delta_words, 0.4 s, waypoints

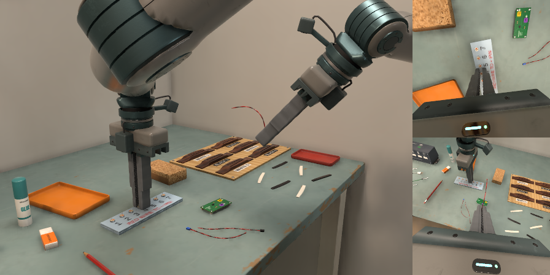R 110 193 672, -58 76 30, 49 3 87, 2. L -139 347 717, 0 100 0, 77 1 -64, 8. Camera 1167, 0 28 96, 100 1 0

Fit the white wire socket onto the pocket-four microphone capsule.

R right 0 tipaway 0 close 2 L right 2 up 12 away 2 tipaway 1 ccw 1 tipright 1 close 3
